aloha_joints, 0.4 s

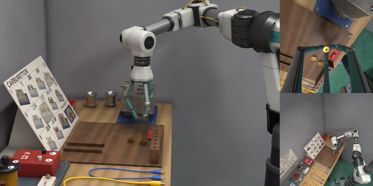R joints 83 107 -95 119 -94 78 50, 277 -476 62, 0 0 -100, -79 61 0, 19, tips 0 -15 199, 13 9 199, -14 9 199. Torso joints 392. Base. Camera 1109 966 644, -48 -83 -28, -87 49 2
[1.449, 1.869, -1.652, 2.083, -1.646, 1.358, 0.877, 0.11, 0.000, -0.015, 0.199, 0.013, 0.009, 0.199, -0.014, 0.009, 0.199, 0.392, 0.000, 0.000, 0.000]

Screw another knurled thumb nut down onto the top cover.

[1.458, 1.960, -1.609, 2.090, -1.618, 1.405, 0.071, 0.02, 0.000, -0.002, 0.195, -0.002, -0.001, 0.193, 0.000, -0.002, 0.193, 0.393, 0.000, 0.000, 0.000]
